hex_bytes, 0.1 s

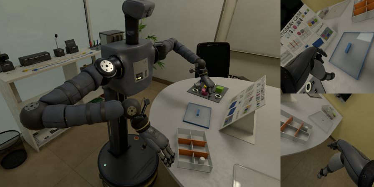R 76 530 418, 0 100 0, 90 0 -43, 96, tips 15 -12 123, 21 106 124, 4 106 125, -13 107 122, -28 104 102. L 477 600 987, 0 100 -2, -52 1 85, 44, tips 15 -7 124, 15 -87 125, 6 -44 74, -10 -40 66, -21 -39 59. Base. Camera 705, 1 52 85, 100 -2 0

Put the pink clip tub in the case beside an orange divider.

8008008008008008000008008008008008008008008008008008008008008008006F38997FC7F87F67908BC800800800800800800800800800800800800800800800800800800
